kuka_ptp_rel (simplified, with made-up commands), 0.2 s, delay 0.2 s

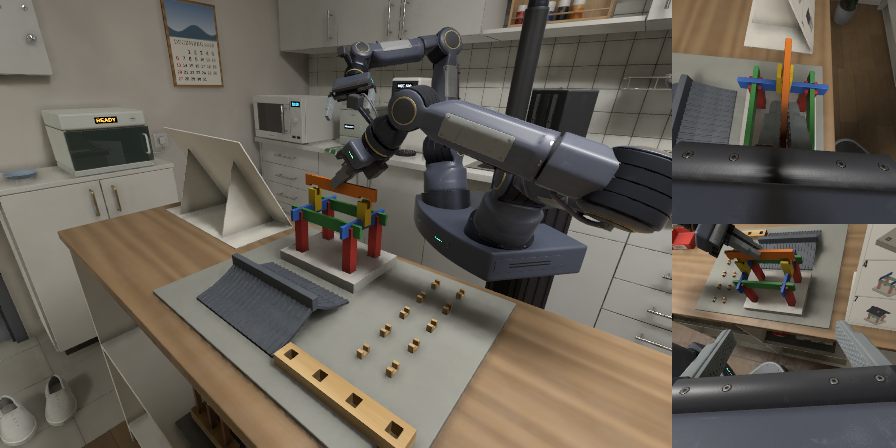R joints -33 -4 -25 105 25 59 123, 411 -108 1202, 29 70 -66, 83 -53 -19, 110. L joints 67 59 104 110 114 -60 -6, 487 173 1082, 46 -56 -69, -77 -63 0, 7. Torso joints 528. Base. Camera 610 846 1269, -16 -91 -38, -99 17 1

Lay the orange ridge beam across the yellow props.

L: PTP_REL {A1 0.26, A2 0.58, A3 -0.91, A4 0.70, A5 -0.87, A6 0.86, A7 0.02}
L: GRIP(0.1)
